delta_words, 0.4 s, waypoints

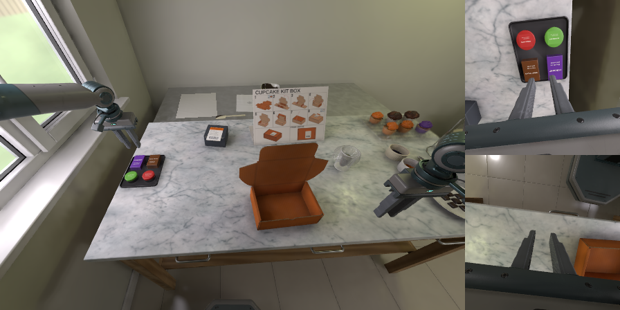R 478 514 264, 0 100 -1, -100 0 -4, 30. L -438 515 583, -2 98 17, -99 0 -11, 30. Base. Camera 1576, 0 70 71, 100 0 0

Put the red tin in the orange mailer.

R right 0 tipaway 0 L right 6 down 13 near 10 tipnear 2 open 38 B500500500
